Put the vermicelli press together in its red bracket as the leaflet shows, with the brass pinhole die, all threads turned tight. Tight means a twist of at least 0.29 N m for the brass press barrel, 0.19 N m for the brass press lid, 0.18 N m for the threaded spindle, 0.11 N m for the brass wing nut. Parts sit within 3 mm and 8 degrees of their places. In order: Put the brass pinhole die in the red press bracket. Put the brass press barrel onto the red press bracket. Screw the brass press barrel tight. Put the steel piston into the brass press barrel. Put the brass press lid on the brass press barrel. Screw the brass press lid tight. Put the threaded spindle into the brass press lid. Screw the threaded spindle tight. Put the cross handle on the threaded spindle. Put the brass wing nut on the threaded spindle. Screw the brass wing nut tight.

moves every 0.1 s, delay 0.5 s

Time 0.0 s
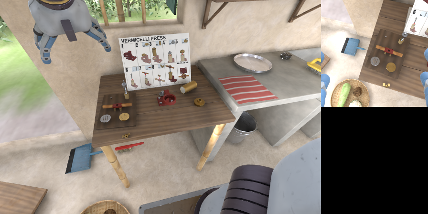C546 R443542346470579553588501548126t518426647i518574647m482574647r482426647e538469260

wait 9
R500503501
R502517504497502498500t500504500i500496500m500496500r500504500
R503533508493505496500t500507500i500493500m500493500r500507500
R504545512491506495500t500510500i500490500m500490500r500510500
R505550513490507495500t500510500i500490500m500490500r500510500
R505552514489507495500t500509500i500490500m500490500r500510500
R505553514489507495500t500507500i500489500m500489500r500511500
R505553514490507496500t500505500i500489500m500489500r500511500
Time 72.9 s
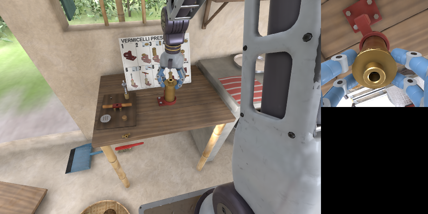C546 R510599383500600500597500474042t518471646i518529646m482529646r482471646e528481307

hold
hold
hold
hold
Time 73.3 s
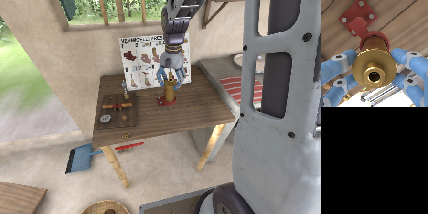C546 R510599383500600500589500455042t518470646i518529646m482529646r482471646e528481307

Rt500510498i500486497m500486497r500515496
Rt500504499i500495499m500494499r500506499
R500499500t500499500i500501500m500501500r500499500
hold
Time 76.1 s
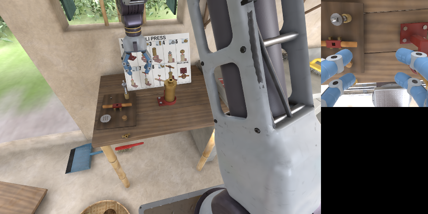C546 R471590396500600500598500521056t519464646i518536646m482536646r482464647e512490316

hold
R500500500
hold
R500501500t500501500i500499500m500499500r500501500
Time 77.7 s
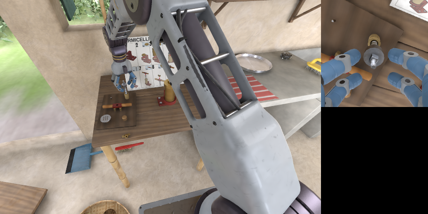C546 R453618402500600500584500555032t519476646i518524646m482525646r482476646e497509331

Rt500504500i500496500m500495500r500504500
Rt500499500i500501500m500495500r500505500
hold
Rt500503499i500493498m500497499r500504499
R500499500t500508497i500487496m500492496r500508496
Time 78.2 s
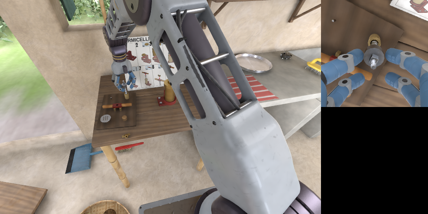C546 R453618402500600500584501555024t519480646i518521646m482521646r482479646e497510331

R500490500t500512496i500482494m500488494r500512494
R500479500i500484495m500490496r500510496
R500470500
R500466500
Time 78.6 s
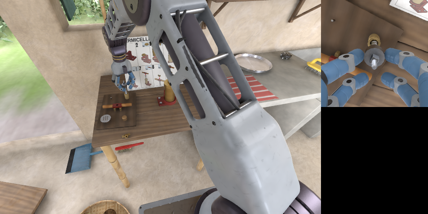C546 R453618402500600500584500555025t519480647i518521647m482516646r482484646e496510331

R501461500500497500500
R504461499500491500500
R511464497500475500500
R519470494500459500500
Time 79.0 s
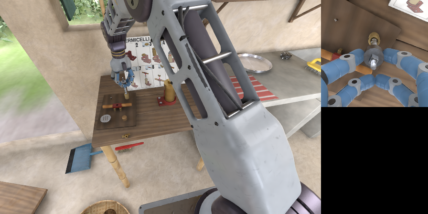C546 R453612402500600500584500555020t519481646i518518646m482507642r482493642e497508330

R523478492500451500500
R524484492500449500500
R524487493500448499500
R524486493500447499500
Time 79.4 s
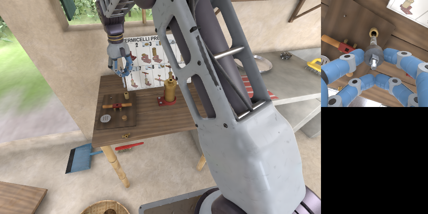C546 R455596402500600500577500564020t519481646i518518647m482507642r482494642e500502325

R524486492500447500500
R524486492500448500500
R524486493500448499500
R523487493500448499500
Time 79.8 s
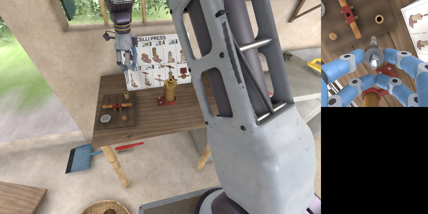C546 R464587398500600500515500599020t519481646i518518647m482507642r482494642e506495320

R523486492500448500500
R524486492500448500500
R524486492500448499500
R524487492500448499500
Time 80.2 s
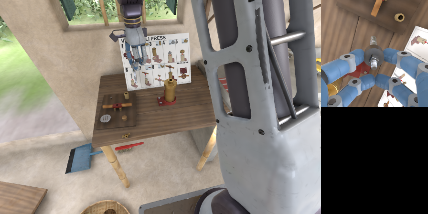C546 R475581395500600500440500580020t519481646i518518647m482507642r482494642e513488314

R523487492500448500500
R523487492500448499500
R523486492500448499500
R523488493500450499500
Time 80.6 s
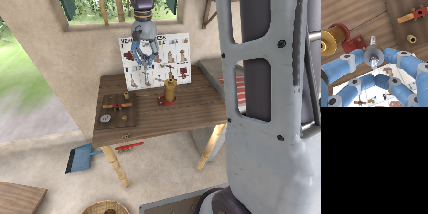C546 R485575392500600500401500514020t519481646i518518647m482507642r482494642e519484309

R518496495500459500500
R512505496500471500500
R507506497500485499500
hold
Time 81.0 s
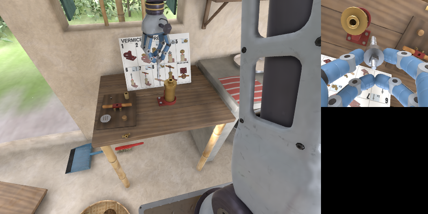C546 R495569388500600500420500440020t519481646i518518647m482507642r482494642e524480303

R500500500
hold
hold
R502500499
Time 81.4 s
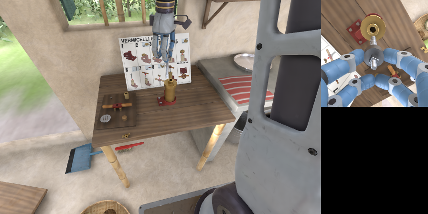C546 R502569386500600500463500407020t519481646i518518647m482507642r482494642e528477299

R504501499499499501500
R505501498
R506501498
R506500498
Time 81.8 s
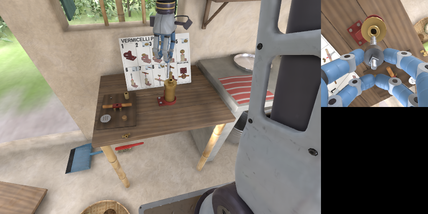C546 R503569386501600500464500407020t519481646i518518647m482507642r482494642e528477299

R505501499500500501500
R502503499
R500505500
R500506500
